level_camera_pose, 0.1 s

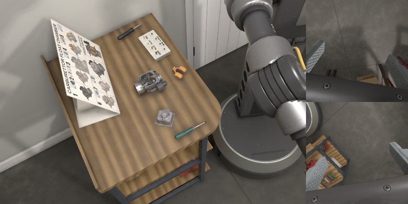R 256 870 76, 6 100 1, 7 1 -100, 110. L 737 865 259, 0 100 0, 99 0 10, 110. Base. Camera 1989, -10 86 49, 99 12 0
R564717269506600501507501400110 L684716315500600500599500510110 B500500500

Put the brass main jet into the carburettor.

R561716269502600501509501400110
